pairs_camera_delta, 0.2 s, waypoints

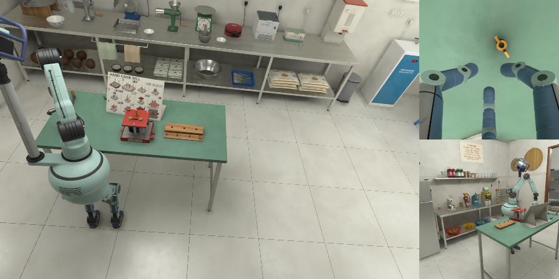R -983 -135 1857, -10 67 73, -28 -73 63, 36, tips 0 -26 147, 22 13 146, -23 13 147. Base. Camera 1437, 11 -68 -73

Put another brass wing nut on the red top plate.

position x=-35 y=+12 z=+3 rotation rx=-0.4 ry=+0.4 rz=+1.0 grip=+1 thumb thumb_x=+0 thumb_y=-1 thumb_z=+0 index index_x=+0 index_y=+0 index_z=+0 middle middle_x=+0 middle_y=+0 middle_z=-1 | base forward=+0 left=+0 turn_left=+0.0
